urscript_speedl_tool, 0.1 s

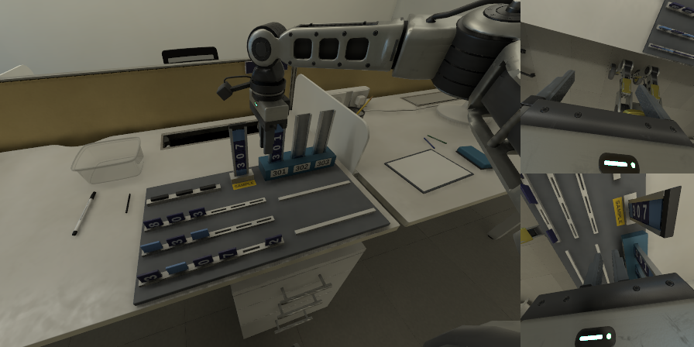R 14 287 417, 0 100 0, -30 0 95, 18. L -379 157 46, 0 100 0, 95 0 31, 110. Base. Head -18 42. Camera 460, 0 67 74, 100 0 0

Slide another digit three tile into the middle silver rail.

speedl(in_tool([0.203, -0.036, 0.113, 0.00, 0.00, 0.00]), a=5) # right
rq_move(214) # right
speedl(in_tool([0.000, 0.000, 0.000, 0.00, 0.00, 0.00]), a=5) # left
rq_move(0) # left
set_base([0.000, 0.000, 0.00])
set_head([0.00, 0.00])
